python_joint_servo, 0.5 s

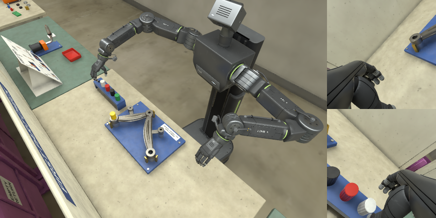R joints 109 65 -120 77 100 -43 1, 605 -430 136, 0 0 -100, 99 16 0, 52, tips 13 7 105, 18 71 106, 4 71 106, -10 72 102, -23 75 92. L joints 137 91 -129 129 70 -68 43, 439 348 180, 0 0 -100, -100 -1 0, 52, tips 13 -7 105, 18 -71 106, 3 -72 106, -10 -72 102, -23 -74 92. Torso joints 714. Base. Camera 804 594 991, -35 -53 -77, -84 55 -1
right.servo_j([1.902, 1.130, -2.090, 1.350, 1.749, -0.745, 0.013])
right.gripper.move(0.052)
right.move_thumb(0.013, 0.007, 0.105)
right.move_index(0.018, 0.071, 0.106)
right.move_middle(0.004, 0.071, 0.106)
right.move_ring(-0.010, 0.072, 0.102)
right.move_little(-0.023, 0.075, 0.092)
left.servo_j([2.389, 1.591, -2.260, 2.254, 1.220, -1.179, 0.742])
left.gripper.move(0.052)
left.move_thumb(0.013, -0.007, 0.105)
left.move_index(0.018, -0.071, 0.106)
left.move_middle(0.003, -0.072, 0.106)
left.move_ring(-0.010, -0.072, 0.102)
left.move_little(-0.023, -0.074, 0.092)
torso.move(0.714)
base.move(0.000, 0.000, 0.000)

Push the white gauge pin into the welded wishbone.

right.servo_j([1.868, 1.132, -2.087, 1.342, 1.749, -0.715, 0.003])
right.move_ring(-0.010, 0.072, 0.103)
left.move_index(0.018, -0.072, 0.106)
left.move_ring(-0.010, -0.071, 0.102)
left.move_little(-0.023, -0.074, 0.091)
